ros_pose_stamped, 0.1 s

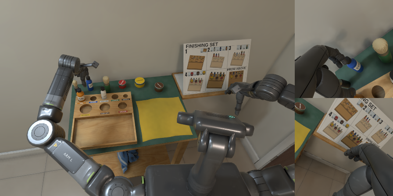R 423 -256 223, 0 0 -100, 100 0 0, 96, tips 15 -12 123, 21 106 124, 4 106 125, -13 107 122, -28 104 102. L 661 434 131, 0 -1 -100, -100 -8 0, 55, tips 15 -11 125, 24 -82 126, 7 -82 125, -10 -40 65, -21 -39 59. Base. Camera -89 177 842, 66 -7 -75, -6 -100 5
right_pose: {position: {x: 0.4230, y: -0.2561, z: 0.2233}, orientation: {x: -0.707, y: -0.707, z: 0.001, w: 0.001}}
right_gripper: {position: 0.0960}
right_thumb: {thumb_x: 0.0150, thumb_y: -0.0120, thumb_z: 0.1231}
right_index: {index_x: 0.0211, index_y: 0.1056, index_z: 0.1242}
right_middle: {middle_x: 0.0040, middle_y: 0.1063, middle_z: 0.1253}
right_ring: {ring_x: -0.0125, ring_y: 0.1067, ring_z: 0.1216}
right_little: {little_x: -0.0281, little_y: 0.1044, little_z: 0.1022}
left_pose: {position: {x: 0.6614, y: 0.4341, z: 0.1308}, orientation: {x: 0.735, y: -0.679, z: 0.005, w: 0.003}}
left_gripper: {position: 0.0554}
left_thumb: {thumb_x: 0.0151, thumb_y: -0.0114, thumb_z: 0.1247}
left_index: {index_x: 0.0238, index_y: -0.0818, index_z: 0.1257}
left_middle: {middle_x: 0.0066, middle_y: -0.0819, middle_z: 0.1254}
left_ring: {ring_x: -0.0103, ring_y: -0.0402, ring_z: 0.0653}
left_little: {little_x: -0.0213, little_y: -0.0387, little_z: 0.0594}
base: {forward: 0.0000, left: 0.0000, turn_left: 0.000}

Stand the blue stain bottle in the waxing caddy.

right_pose: {position: {x: 0.4224, y: -0.2559, z: 0.2237}, orientation: {x: -0.707, y: -0.707, z: 0.000, w: 0.002}}
left_pose: {position: {x: 0.7008, y: 0.4295, z: 0.1283}, orientation: {x: 0.752, y: -0.659, z: 0.006, w: -0.001}}
left_gripper: {position: 0.0556}
left_thumb: {thumb_x: 0.0150, thumb_y: -0.0116, thumb_z: 0.1247}
left_index: {index_x: 0.0241, index_y: -0.0811, index_z: 0.1257}
left_middle: {middle_x: 0.0066, middle_y: -0.0818, middle_z: 0.1255}
left_ring: {ring_x: -0.0104, ring_y: -0.0402, ring_z: 0.0654}
left_little: {little_x: -0.0208, little_y: -0.0386, little_z: 0.0597}
base: {forward: -0.0003, left: 0.0002, turn_left: 0.000}
